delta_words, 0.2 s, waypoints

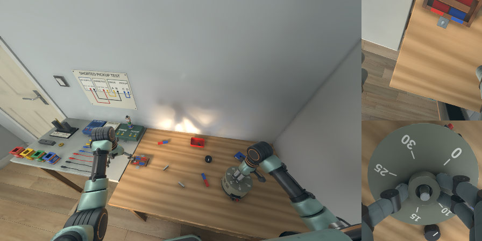R 321 660 281, -1 100 0, -87 -1 -50, 29, tips 0 -22 145, 12 24 146, -12 23 146. L -337 633 349, 0 100 0, 99 0 14, 126, tips 0 75 145, 12 -74 147, -12 -74 147. Base. Camera 791, 0 67 74, 100 0 0

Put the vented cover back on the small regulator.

R left 1 down 6 tipaway 0 close 15t500530486i500475491m500476491 L right 0 tipaway 0 B500500500
